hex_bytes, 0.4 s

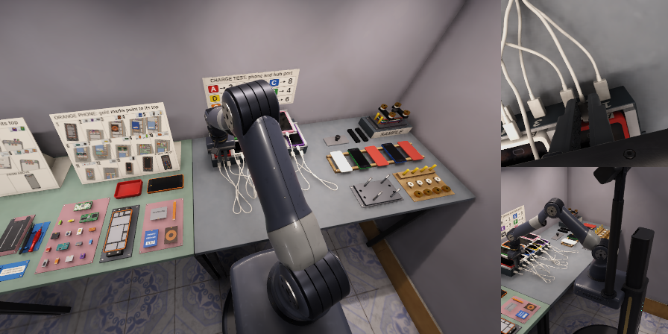R -120 665 565, 0 100 -2, -98 0 -20, 11. Base. Head -11 52. Camera 735, 0 79 61, 100 0 0

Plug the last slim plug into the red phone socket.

7BF8027F9800800800FF97FC800801800800
